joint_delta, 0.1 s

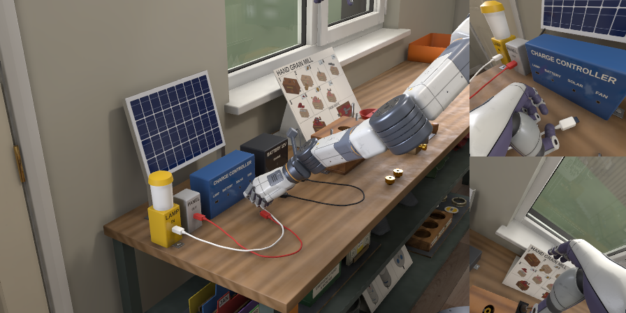R joints 121 7 -96 77 -94 82 -109, 593 61 511, 0 0 -100, 100 0 0, 96, tips 15 -12 123, 21 106 124, 4 106 125, -13 107 122, -28 104 102. L joints 11 67 -45 91 6 -40 131, 528 490 31, 46 -25 -85, -48 -88 0, 8, tips 18 -31 106, 18 -63 107, 7 -43 74, -10 -40 66, -22 -39 59. Torso joints 795. Base. Camera -375 1526 751, 64 -66 -39, -73 -68 -4

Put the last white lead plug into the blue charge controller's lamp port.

Rt500500500 L498499501500498508501501t500500500i499501500m500500500r500500500l500500500 B500500500
